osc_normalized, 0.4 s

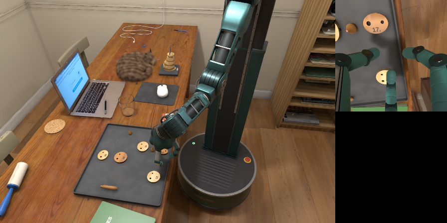R 494 -152 53, 0 0 -100, 46 89 0, 45, tips 0 -31 152, 27 16 153, -27 15 152. Base. Camera 1023 117 827, -68 -31 -67, -40 91 -2

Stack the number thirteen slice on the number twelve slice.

[0.002, -0.003, 0.001, 0.000, 0.004, 0.000, 0.39, 0.000, 0.000, 0.000, 0.000, 0.000, 0.000, 0.000, 0.000, 0.000, 0.347, 0.000, 0.002]
